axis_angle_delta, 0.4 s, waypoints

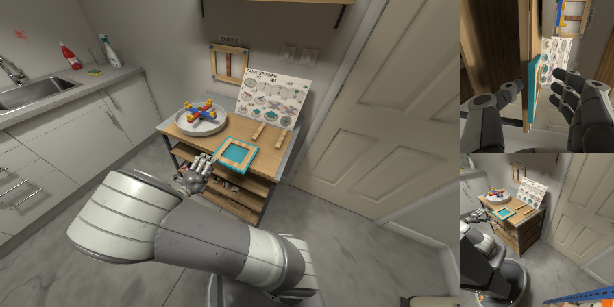R 494 207 879, 82 -55 -12, 10 -7 99, 55, tips 0 -40 176, 30 37 178, 0 38 178, -30 38 178. Base. Camera 18 150 1480, 67 -6 -74, -9 -100 0

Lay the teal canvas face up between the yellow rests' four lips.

position: 0.3 -0.2 -2.1; rotation: -0.57 -0.82 -0.01 6.9; gripper: 5.4; thumb: 0.0 0.0 0.0; index: 0.0 -0.1 0.0; middle: 0.0 0.1 0.0; ring: 0.0 0.0 0.0
base: 0.0 0.0 0.0
